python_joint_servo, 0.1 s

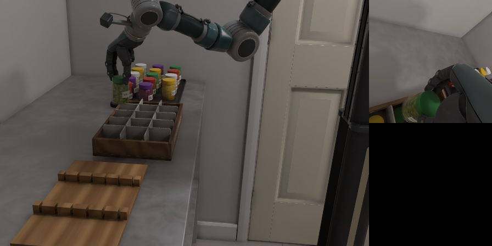R joints 29 1 -36 89 -20 -104 73, 567 -35 166, 1 0 -100, 70 -71 1, 39, tips 15 19 124, 23 73 125, 6 74 125, -10 42 56, -22 41 51. Torso joints 872. Base. Camera 316 1021 446, 6 -93 -36, -100 -8 3
arm.servo_j([0.506, 0.015, -0.633, 1.550, -0.349, -1.808, 1.273])
arm.gripper.move(0.039)
arm.move_thumb(0.015, 0.019, 0.124)
arm.move_index(0.023, 0.073, 0.125)
arm.move_middle(0.006, 0.074, 0.125)
arm.move_ring(-0.010, 0.042, 0.056)
arm.move_little(-0.022, 0.041, 0.051)
torso.move(0.872)
base.move(0.000, 0.000, 0.000)

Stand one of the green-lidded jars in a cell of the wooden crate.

arm.servo_j([0.485, 0.028, -0.651, 1.513, -0.344, -1.763, 1.306])
arm.gripper.move(0.024)
arm.move_thumb(0.016, 0.034, 0.121)
arm.move_index(0.023, 0.065, 0.124)
arm.move_middle(0.006, 0.066, 0.123)
arm.move_ring(-0.010, 0.043, 0.056)
arm.move_little(-0.021, 0.040, 0.052)
